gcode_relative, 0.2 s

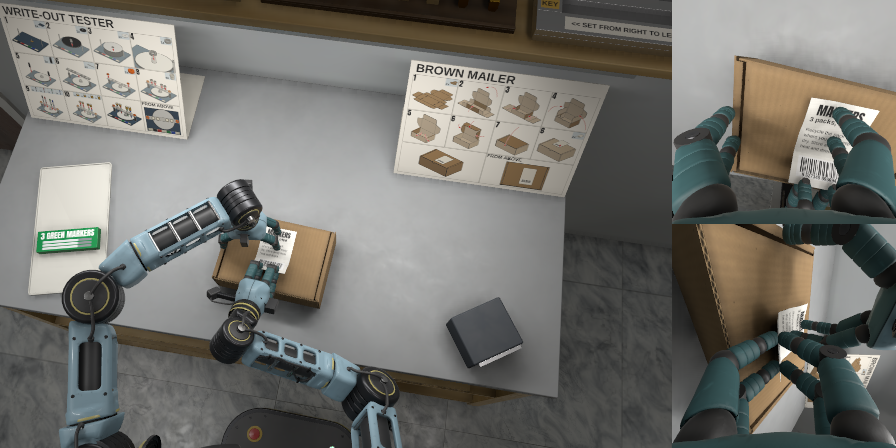R 492 74 930, 81 -5 -59, 59 -3 81, 0, tips 19 -12 130, 19 1 129, -19 2 129, -19 -12 130. L 559 128 917, 0 6 -100, 16 -98 -6, 102, tips 19 59 131, 19 -59 131, -19 -59 131, -19 59 131. Base. Camera 194 -157 2165, 33 8 -94, 18 -98 -2

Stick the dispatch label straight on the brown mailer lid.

T1 G91 G1 X0.0 Y0.0 Z0.0 A0.0 B0.0 C0.0 S3.3
T1 M100 (thumb) 0.0 -3.6 0.4
T1 M100 (index) 0.0 5.3 0.3
T1 M100 (middle) 0.0 6.1 0.3
T1 M100 (ring) 0.0 -3.8 0.3
T2 G91 G1 X0.0 Y0.0 Z0.0 A0.0 B0.0 C0.0 S103.1
